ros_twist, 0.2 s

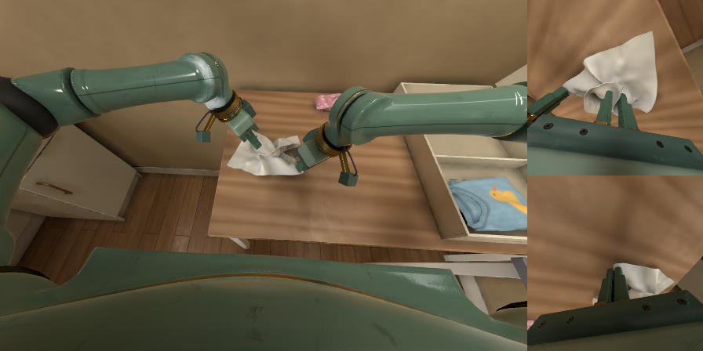R 406 -87 46, 8 26 -96, -57 80 17, 2. L 469 45 59, 0 -42 -91, 79 56 -26, 12. Base. Head 3 64. Camera 169 3 460, 44 3 -90, 6 -100 0

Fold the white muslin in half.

right_twist: {linear: {x: 0.000, y: 0.000, z: 0.000}, angular: {x: 0.00, y: 0.00, z: 0.00}}
right_gripper: {position: 0.000}
left_twist: {linear: {x: 0.005, y: -0.001, z: 0.005}, angular: {x: -0.01, y: 0.00, z: 0.02}}
left_gripper: {position: 0.019}
cmd_vel: {linear: {x: 0.000, y: 0.000}, angular: {z: 0.00}}
head: {pan: 0.00, tilt: 0.00}
